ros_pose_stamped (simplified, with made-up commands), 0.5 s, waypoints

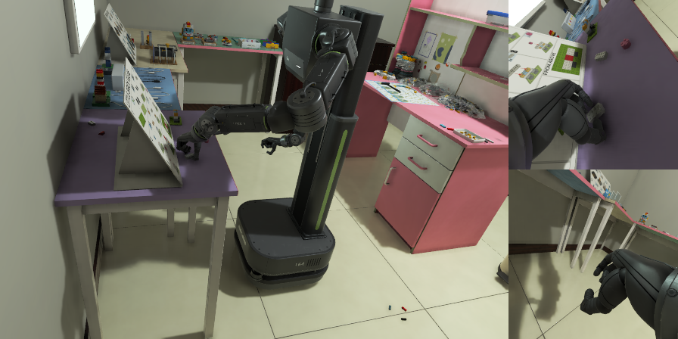R 50 -318 500, 46 -11 -88, 43 -84 32, 16, tips 13 19 90, 14 59 92, 5 37 62, -8 34 55, -18 32 50. L 526 182 762, 12 6 -99, -47 89 -1, 16, tips 14 -19 90, 14 -60 92, 5 -37 62, -9 -34 56, -18 -33 50. Base. Camera 674 1212 1361, -31 -80 -51, -95 28 13
right_pose: {position: {x: 0.0496, y: -0.3183, z: 0.5000}, orientation: {x: 0.936, y: 0.255, z: 0.212, w: 0.114}}
right_gripper: {position: 0.0165}
right_thumb: {thumb_x: 0.0134, thumb_y: 0.0189, thumb_z: 0.0902}
right_index: {index_x: 0.0140, index_y: 0.0590, index_z: 0.0917}
right_middle: {middle_x: 0.0055, middle_y: 0.0370, middle_z: 0.0622}
right_ring: {ring_x: -0.0080, ring_y: 0.0337, ring_z: 0.0551}
right_little: {little_x: -0.0178, little_y: 0.0325, little_z: 0.0500}
left_pose: {position: {x: 0.5258, y: 0.1818, z: 0.7619}, orientation: {x: -0.239, y: 0.969, z: 0.012, w: 0.066}}
left_gripper: {position: 0.0162}
left_thumb: {thumb_x: 0.0140, thumb_y: -0.0194, thumb_z: 0.0903}
left_index: {index_x: 0.0139, index_y: -0.0596, index_z: 0.0916}
left_middle: {middle_x: 0.0055, middle_y: -0.0367, middle_z: 0.0622}
left_ring: {ring_x: -0.0085, ring_y: -0.0336, ring_z: 0.0555}
left_little: {little_x: -0.0177, little_y: -0.0331, little_z: 0.0501}
base: {forward: 0.0000, left: 0.0000, turn_left: 0.000}

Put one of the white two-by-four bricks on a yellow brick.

right_pose: {position: {x: 0.0498, y: -0.3183, z: 0.5000}, orientation: {x: 0.936, y: 0.255, z: 0.213, w: 0.114}}
right_gripper: {position: 0.0169}
right_thumb: {thumb_x: 0.0135, thumb_y: 0.0183, thumb_z: 0.0907}
right_index: {index_x: 0.0139, index_y: 0.0595, index_z: 0.0921}
right_middle: {middle_x: 0.0055, middle_y: 0.0369, middle_z: 0.0615}
right_ring: {ring_x: -0.0080, ring_y: 0.0337, ring_z: 0.0546}
right_little: {little_x: -0.0173, little_y: 0.0324, little_z: 0.0494}
left_pose: {position: {x: 0.5252, y: 0.1810, z: 0.7581}, orientation: {x: -0.239, y: 0.969, z: 0.012, w: 0.066}}
left_gripper: {position: 0.0088}
left_thumb: {thumb_x: 0.0150, thumb_y: -0.0244, thumb_z: 0.0903}
left_index: {index_x: 0.0149, index_y: -0.0546, index_z: 0.0914}
left_middle: {middle_x: 0.0055, middle_y: -0.0367, middle_z: 0.0619}
left_ring: {ring_x: -0.0086, ring_y: -0.0335, ring_z: 0.0555}
left_little: {little_x: -0.0174, little_y: -0.0331, little_z: 0.0502}
base: {forward: 0.0000, left: 0.0001, turn_left: 0.000}
